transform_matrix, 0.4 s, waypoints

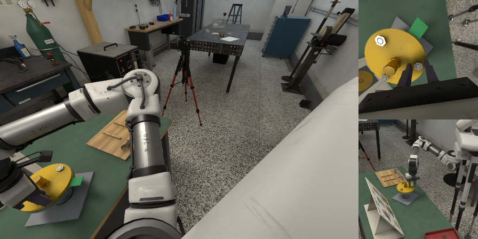R 585 204 129, 0 0 -100, -92 -39 1, 31. Base. Camera 237 -49 575, 59 -43 -68, -59 -81 0
matrix: 0.385 -0.923 -0.005 0.585 -0.923 -0.385 -0.004 0.204 0.002 0.006 -1.000 0.129; gripper: 0.031
base: 0.000 0.000 0.000

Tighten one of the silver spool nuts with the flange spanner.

matrix: 0.382 -0.924 -0.006 0.585 -0.924 -0.382 -0.006 0.204 0.003 0.008 -1.000 0.145; gripper: 0.032
base: 0.000 0.000 0.001
